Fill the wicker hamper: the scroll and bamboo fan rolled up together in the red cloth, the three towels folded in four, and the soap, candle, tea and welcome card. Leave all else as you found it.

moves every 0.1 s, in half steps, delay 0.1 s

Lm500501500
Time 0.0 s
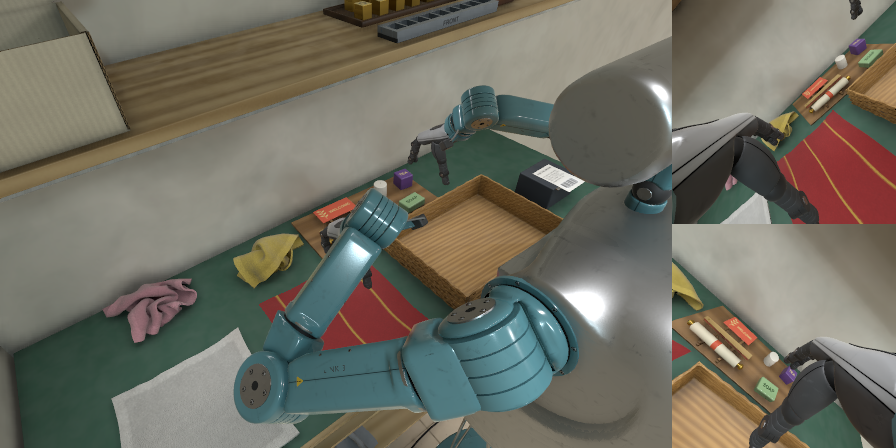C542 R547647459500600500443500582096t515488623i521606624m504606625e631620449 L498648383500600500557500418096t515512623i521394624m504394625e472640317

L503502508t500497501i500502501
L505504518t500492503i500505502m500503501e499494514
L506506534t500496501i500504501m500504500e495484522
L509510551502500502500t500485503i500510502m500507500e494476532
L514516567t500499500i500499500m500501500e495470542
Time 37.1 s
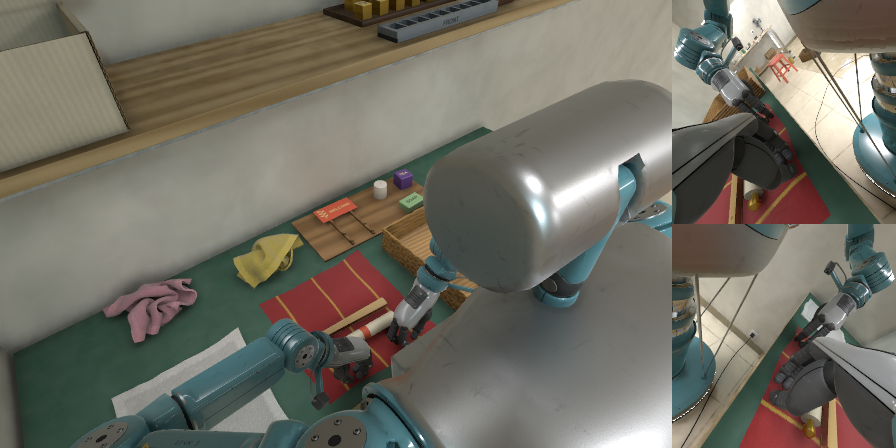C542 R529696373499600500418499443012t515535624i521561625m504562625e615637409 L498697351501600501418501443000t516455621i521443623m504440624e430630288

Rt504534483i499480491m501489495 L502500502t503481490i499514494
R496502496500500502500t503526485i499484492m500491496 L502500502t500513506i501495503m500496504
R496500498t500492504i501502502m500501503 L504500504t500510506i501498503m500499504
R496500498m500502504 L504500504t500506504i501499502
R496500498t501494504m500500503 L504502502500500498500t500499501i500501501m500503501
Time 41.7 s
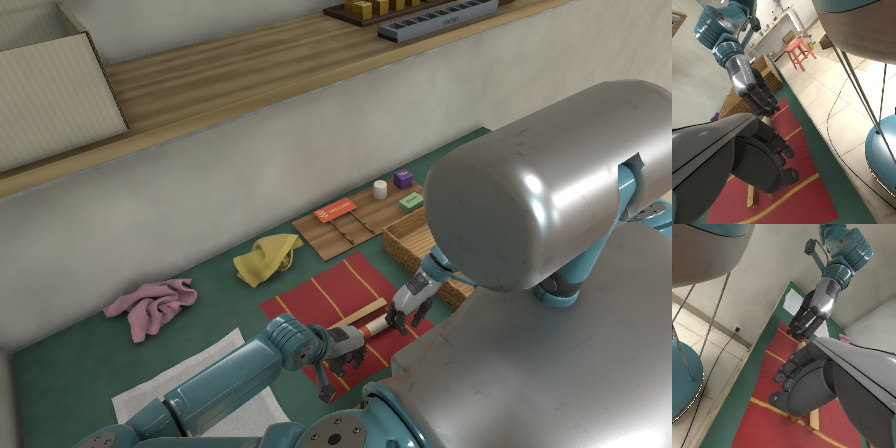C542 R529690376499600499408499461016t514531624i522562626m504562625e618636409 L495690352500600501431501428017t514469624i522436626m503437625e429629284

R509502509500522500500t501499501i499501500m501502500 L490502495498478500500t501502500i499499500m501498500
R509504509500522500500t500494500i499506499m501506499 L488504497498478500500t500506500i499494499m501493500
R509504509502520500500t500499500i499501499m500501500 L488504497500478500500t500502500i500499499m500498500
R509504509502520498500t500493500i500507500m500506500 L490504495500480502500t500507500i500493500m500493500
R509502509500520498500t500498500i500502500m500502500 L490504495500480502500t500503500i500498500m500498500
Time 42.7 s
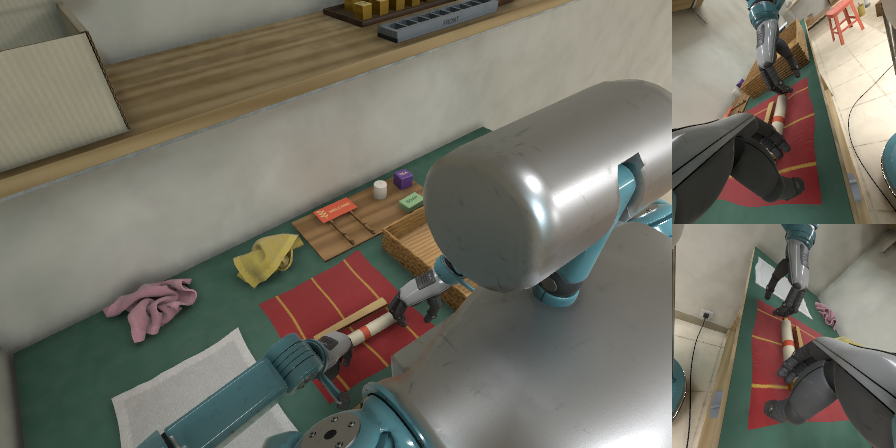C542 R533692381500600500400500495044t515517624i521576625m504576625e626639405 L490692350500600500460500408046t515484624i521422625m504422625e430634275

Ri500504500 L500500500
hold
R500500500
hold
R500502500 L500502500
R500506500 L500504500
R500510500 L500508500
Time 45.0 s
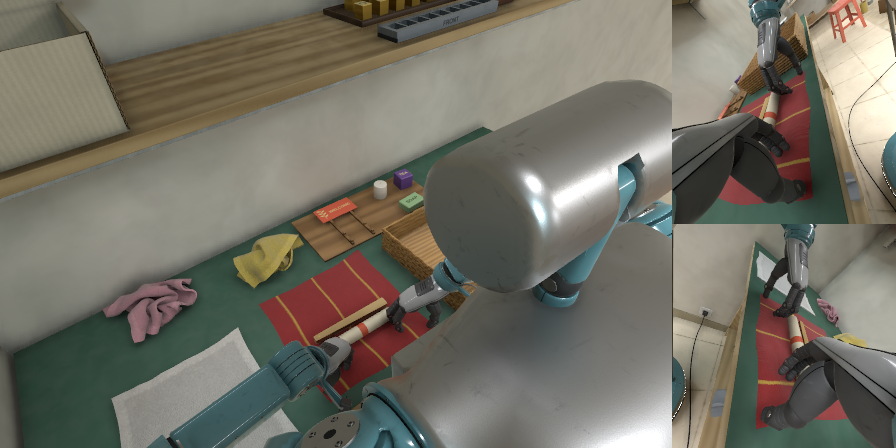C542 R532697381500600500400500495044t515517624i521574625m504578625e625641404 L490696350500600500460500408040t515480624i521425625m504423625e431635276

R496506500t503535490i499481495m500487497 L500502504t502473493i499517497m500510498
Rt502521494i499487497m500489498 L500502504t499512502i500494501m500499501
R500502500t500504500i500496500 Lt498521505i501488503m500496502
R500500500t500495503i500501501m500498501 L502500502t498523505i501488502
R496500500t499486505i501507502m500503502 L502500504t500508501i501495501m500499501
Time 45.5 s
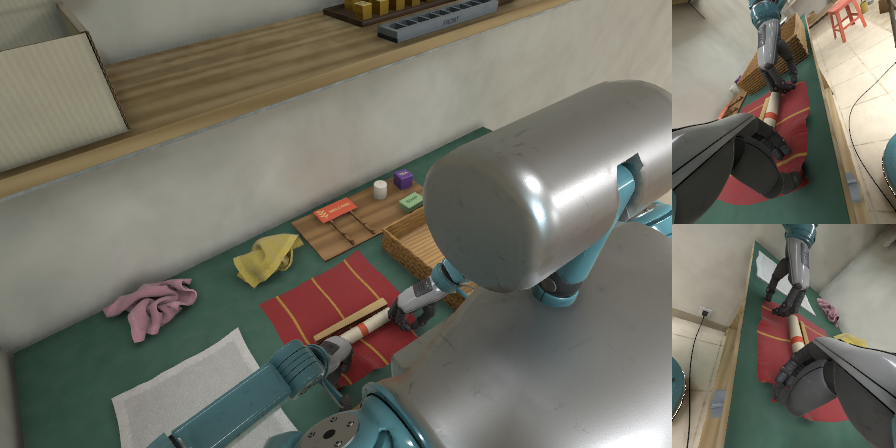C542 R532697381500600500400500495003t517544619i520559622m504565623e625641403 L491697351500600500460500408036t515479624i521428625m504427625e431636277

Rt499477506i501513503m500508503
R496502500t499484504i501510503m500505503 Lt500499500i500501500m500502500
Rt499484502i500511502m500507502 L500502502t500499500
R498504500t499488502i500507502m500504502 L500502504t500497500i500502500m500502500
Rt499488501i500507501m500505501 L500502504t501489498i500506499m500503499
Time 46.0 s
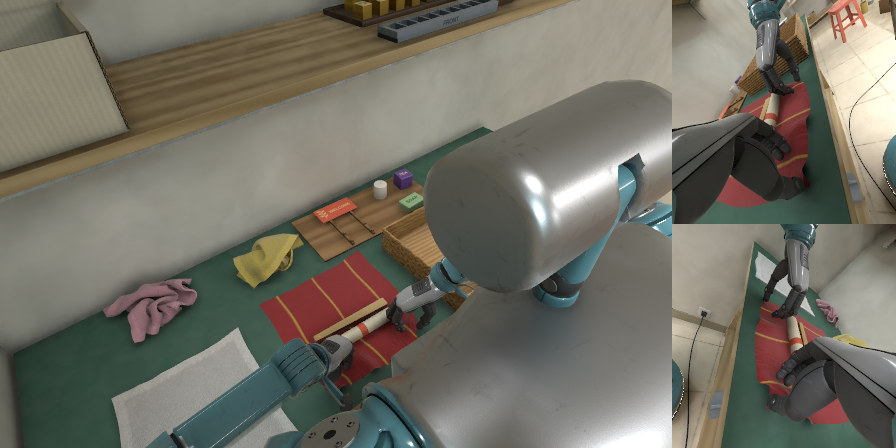C542 R531697381499600500400499495030t515525624i521570625m504570625e624642404 L491697352500600500460500408038t515481624i521428625m504428625e431636277

R498506500t499492501i500504501m500502501 L500502504t502477495i499513497m500507498
R498506502 L500500504t503467489i499520494m500511496
R498506502t500500501i500499500m500499500 L502500504t503472490i499518494m500511497
R498506502t501511499i500493499m500497499 Lt499514504i500492503m500497502
R498506500t502524494i500485496m500493498 L500500502
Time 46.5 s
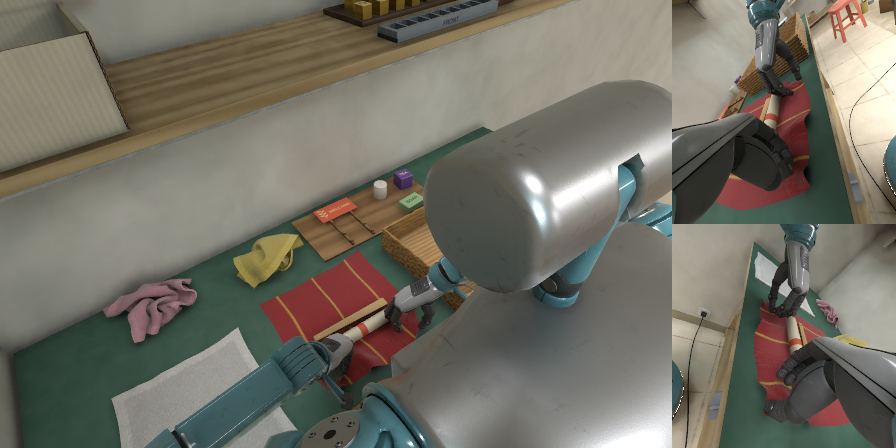C542 R530696381500600500400500495033t515521625i521569625m504570625e623642404 L491697352500600500460500408000t517454618i520442622m504439623e432636278

Rt503534488i499479493m500489496 L500500502
Rt502526491i499486495m500491497
Rt498484504i500512503m500505502 Li501496501
Rt498478506i501514504 Lt499503500
Rt498477506i501516504m500508503 L500500500t499502501
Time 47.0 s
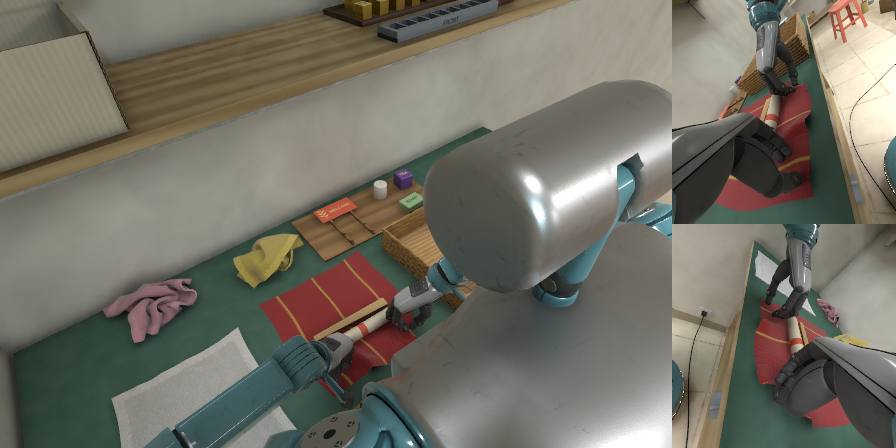C542 R530697380499600500400499495016t515533622i521563624m504565624e623642404 L491696353500600500460500408027t515474624i521432625m504432625e432636278

Rt499486503i501512503m500506502 Li500498500
Rt500490502i501509502m500502501 Li500498500
Rt500491501i501505501
Rm500499499 Li500501500
Ri500502500m500499499
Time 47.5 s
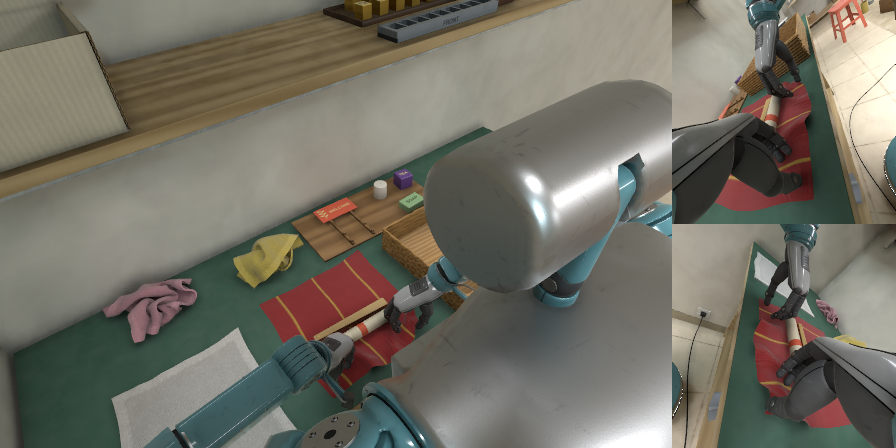C542 R529696381499600500400499495031t515524625i522572626m504569626e623642404 L491696353500600500460500408028t515475625i521430626m504432625e432636278

hold
Ri500501499 Lt500500499
Rt500495500i500500499
Lt501501499
Ri500497500
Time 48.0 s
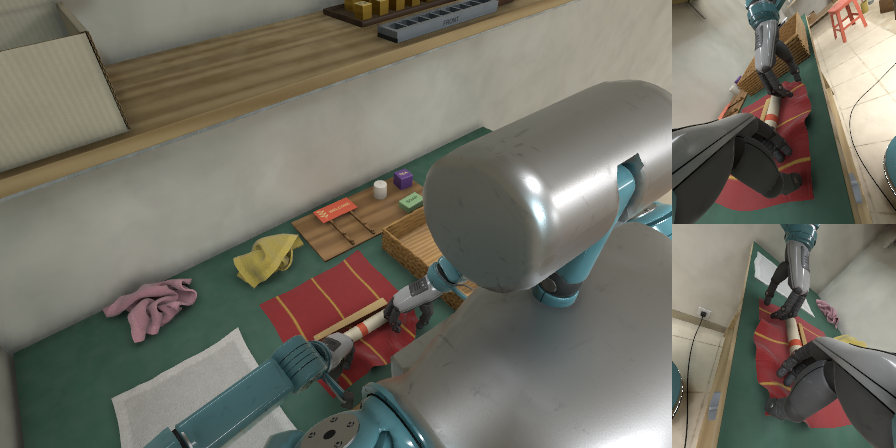C542 R529696381499600500400499495032t515524624i522572625m504568625e623642404 L491696353500600500460500408027t515475624i521432626m504432625e432636278

Rt500496500i500497500 Lt500500501
Rt500496501i500497500
Rt500497501i499497500
hold
Rt500498501
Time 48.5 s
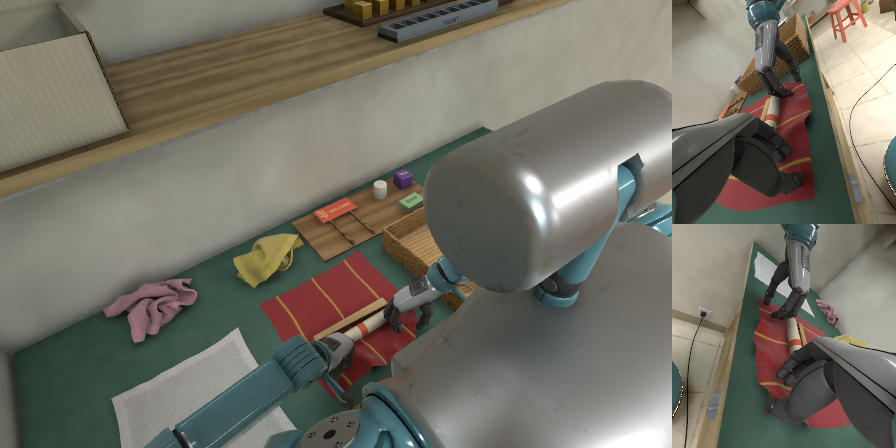C542 R529696381499600500400499495030t515524624i521569626m504568625e623642404 L491696353500600500460500408028t515475625i521432626m504432625e432636278

hold
Lt500500499
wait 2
Rt500498500 L500502500
L500504500
L500506500
Ri501500500 Lt500500501
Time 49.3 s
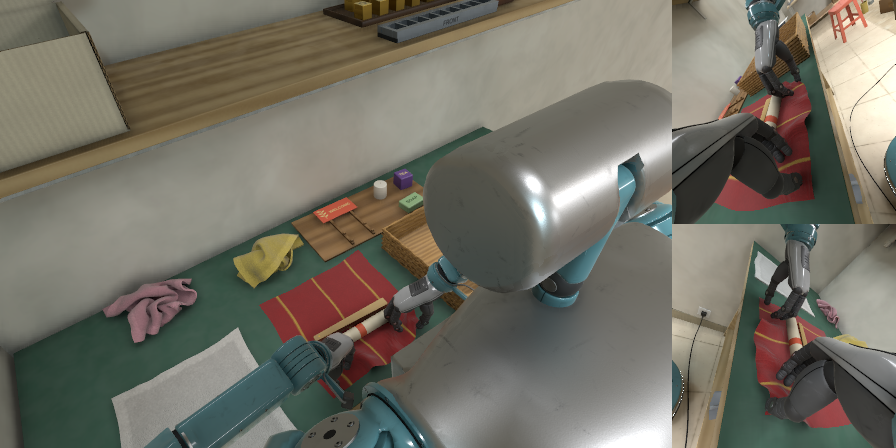C542 R529696381500600500400500495029t515524624i521568626m504568625e623642404 L491697353500600501460501408028t515475624i521432625m504432625e432637278

Rt500499501
hold
hold
Rt500501500i500499500 Lt500499500i500501500m500501500
Rt501507499i499495499m500498500
R500506500t501511497i499493498m500497499 Lt500498500
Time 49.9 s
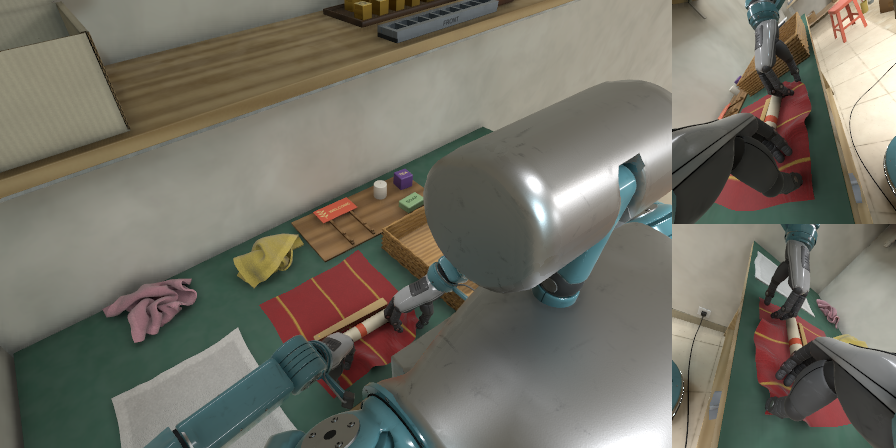C542 R530696380500600500400500495027t515525625i521567625m504568625e623642404 L491696353500600500460500408027t515475625i521432626m504433625e432637279

Rt501515496i499491498m500496499 L500506502t500493499i500504499m500501500
Rt500501500i500503501m500499501 Lt501488497i499507498m500503499
Ri501505501m500500501 Lt501485496i499509498m500504499
Rt500492502i501507502 Lt500498500i500498501m500501500
Ri501504501 Lt500504501i501496502
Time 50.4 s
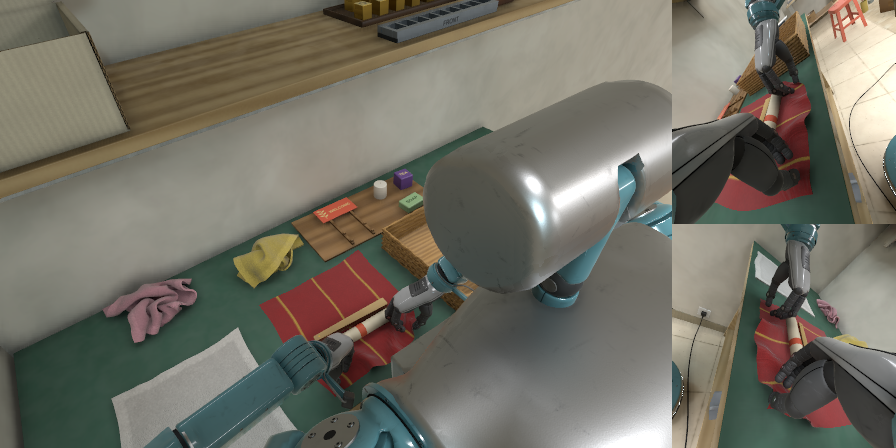C542 R529697380499600500400499495017t515532623i521564625m504565625e623642404 L491697353500600500460500408011t516465622i520440624m504436624e432637279

Rt500495501i500502501m500500501 Lt499507502
Rt500497501 Lt500504501i500497501
Rt500501500i500499500m500499500 Lt500499500i500499500m500500501
R500506500t500507499i500496499m500498499 Lt500494499i500503500m500502500
Rt501512497i500492498m500496498 L500504500t501489497i500506498m500504499
hold
Rt501512497 L500504500t500505502i500497501m500500501
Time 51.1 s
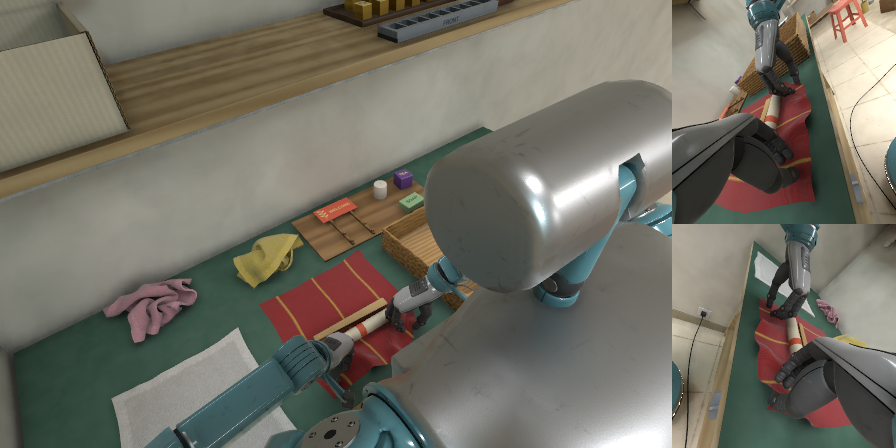C542 R530697380500600500400500495011t515535623i521559624m504562624e623642404 L491697353500600501460501408007t516462622i521442624m504438624e432637279

R498502500m500498500 Li500494502m500500501
Rt500502500
Rt500499501i500500501 Lt499505501
Rm500499501 Lt499503501i500499501m500501501
Rt500498501i500501501 Lt499504501
Rt500499500i499500500 L500504500t499502500m500500501
R498504500t500499500i500501500m500499500 Lt500495499i500502499m500502499
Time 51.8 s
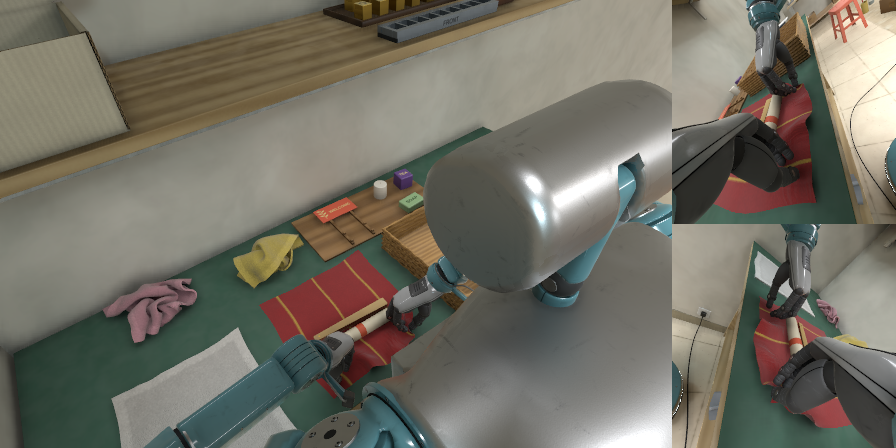C542 R529697380499600500400499495003t516540623i521556624m504559624e623643404 L492697353500600501460501408013t515467624i521440625m504439626e432637279

Rt500498501 Lt501490497i500505498m500503498
Rt500498501i500502501m500500501 Lt501488497i500506498m500504498
Ri500502501 Lt501491497
Rt500502499i500499500m500499500 Li500504499
Rt500506498i500496499m500498499 L500502500t499508503i500498502m500500502
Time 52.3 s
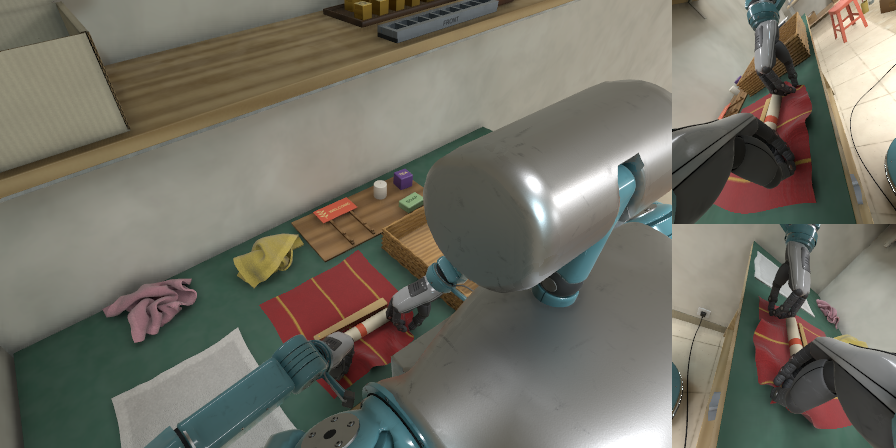C542 R529697380499600500400499495003t516539623i521557624m504558625e622643404 L492697353500600501460501408000t516456621i521444624m504442624e432637279

Rt501508497i500495498m500497499 Lt499507502i500497501m500498501
L500502500t499508503m500498501
Lt500502501i500499501m500500501
R500502500 Lt500496499i500502500m500502500
L500504502t501491497i500505498m500503499
Lt501489496i500506497m500504498
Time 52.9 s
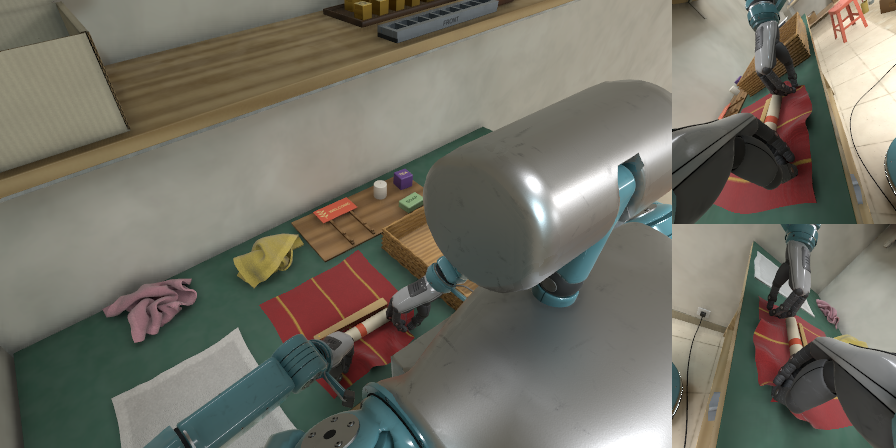C542 R529697380499600500400499495000t516541622i521556624m504557624e622643404 L492697353500600500460500408003t515462624i521444625m504442625e432637279

Li500505498m500503499
Lt499506503i500498502m500500502
Lt500506502i500497501m500497501
L500502500t500507502i500496501m500498501
Lt500502501i500498501m500499501
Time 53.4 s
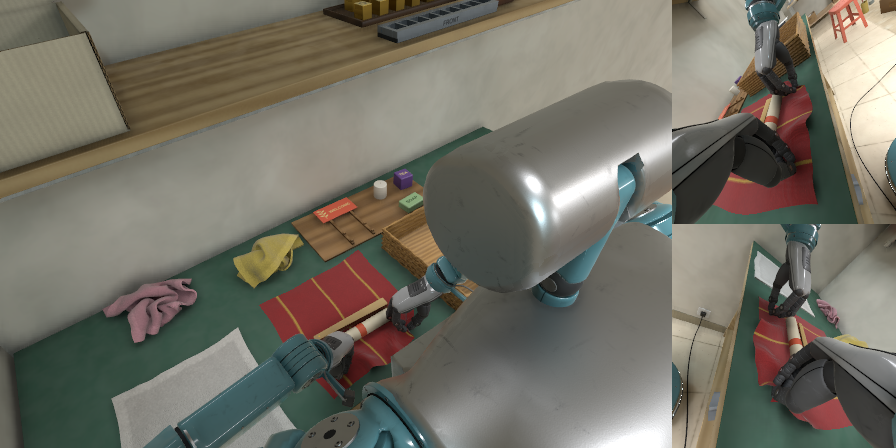C542 R529697380499600500400499495000t516541622i521556624m504557624e622643404 L492697354500600500460500408000t515459623i521445624m504444624e432637279

R500502500 Lt501497499i500502500m500502500
Lt501492498i500505499m500503500
Lt501490497i500506498m500503499
Lt501492497m500503499
Lt500506502i500497501m500499501
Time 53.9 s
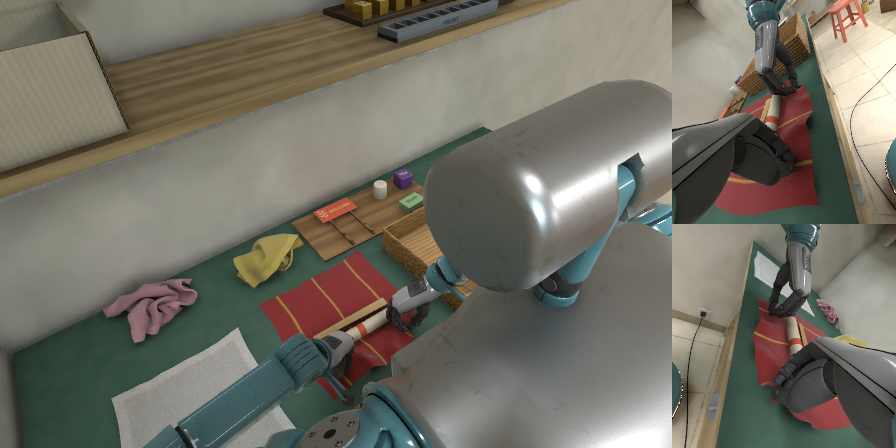C542 R529697380499600500400499495000t516541622i521556624m504557624e622643404 L492697354500600501460501408000t515455622i521446624m504447624e432637279

Lt500502502i500502501m500503501
hold
Lt500498501i500503501m500504501
Lt500495500i500505500m500501500
Li500506499
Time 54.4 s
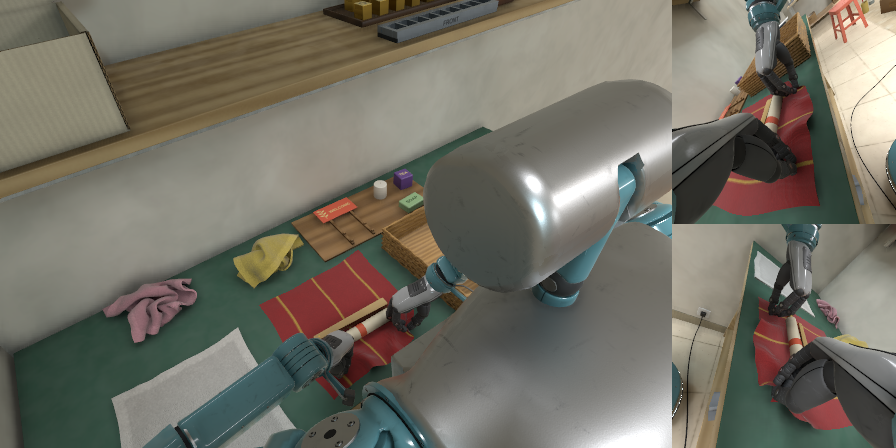C542 R529697380499600500400499495000t516541622i521556624m504557624e622643404 L492696354500600501460501408000t515458625i521448626m504449626e432637279

L500506498i499503499m500502499
Lt501492497i499506498m500505499
Lt502487495i498510496m501507498
R500500500 L500500500t502486494i499511495m501506497
Lm501506497
Li499510496
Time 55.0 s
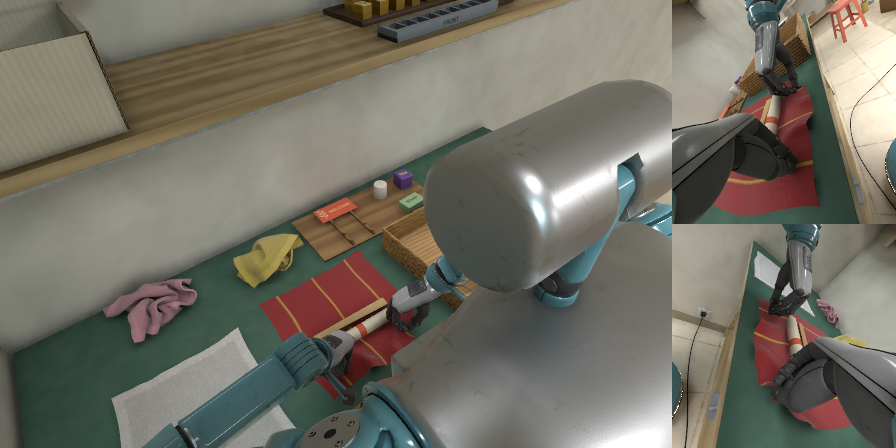C542 R529697380500600500400500495000t516541622i521556624m504557624e622643404 L492697354500600500460500408000t514456624i522450625m505451625e432637280

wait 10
Lt501494498i499504498m500501499
Lt501499499i500501499m499499500
hold
Lt501497499
Li500503499m500501499
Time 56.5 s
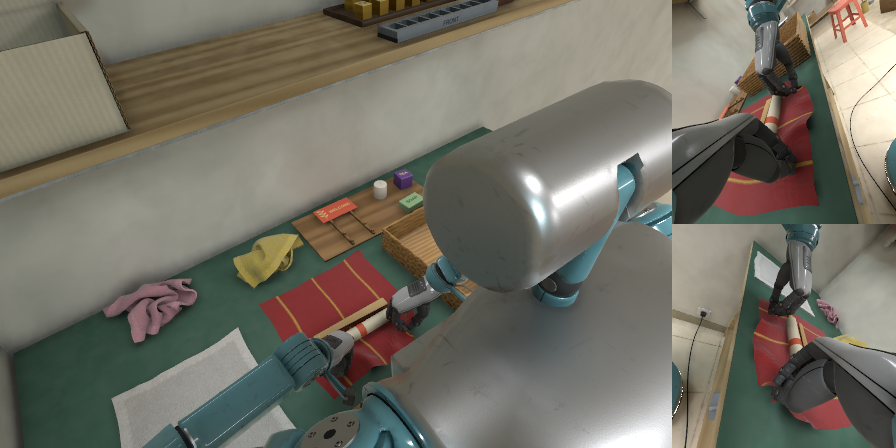C542 R529697380500600500400500495000t516541622i521556624m504557624e622643404 L492696354500600500460500408000t514457624i522448626m504450625e432637280

hold
Lt500500499i499500500m500499500
L500496500t500502499i500499500m500497500
L500494500t500509500i500492500m500491500
L498492500t501504500i500497500m500496500
L498492500t501507501i500493500m500493500
L500490500t501503501i499497500m500497501
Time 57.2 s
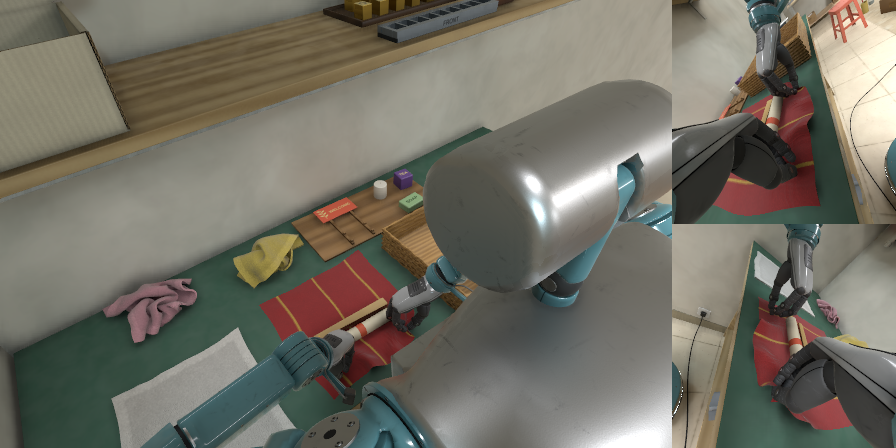C542 R529697380500600500400500495000t516541622i521556624m504557624e622643404 L492695354500600500460500408004t515463624i522443626m504444625e432636280

L500492500t500507500i499493499m500492500
L500494502t500502500i500498500m500498500
L500496500t500506500i500494500m500494500
Lt500506500i500495500m500495500
Li500495500
